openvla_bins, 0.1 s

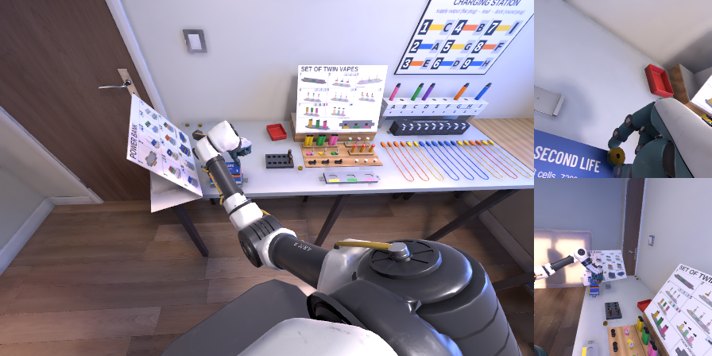R -118 -72 780, -1 66 75, 22 -74 64, 2, tips 7 33 125, 26 57 126, 6 45 70, -9 41 62, -22 41 56. Base. Head -32 47. Camera 646, 2 -66 -75

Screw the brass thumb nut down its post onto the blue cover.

128 128 128 128 128 128 1 124 123 128 130 133 129 128 128 128 128 128 128 128 128 128 128 128 128 128 128
